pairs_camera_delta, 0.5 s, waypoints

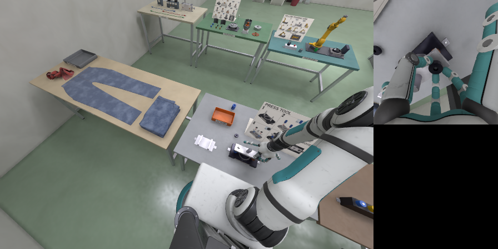R 488 206 841, 0 52 86, -51 74 -44, 30, tips 0 -23 147, 112 -36 129, 13 18 146, -13 18 146, -112 -36 130. Base. Camera 1791, 0 -51 -86

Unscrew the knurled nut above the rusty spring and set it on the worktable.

position x=+0 y=+0 z=+0 rotation rx=+0.0 ry=-0.1 rz=-0.2 grip=-18 thumb thumb_x=+0 thumb_y=+13 thumb_z=-6 index index_x=-11 index_y=+3 index_z=+9 middle middle_x=-6 middle_y=-8 middle_z=-4 ring ring_x=+7 ring_y=-9 ring_z=-5 little little_x=+11 little_y=+3 little_z=+9 | base forward=+0 left=+0 turn_left=+0.0
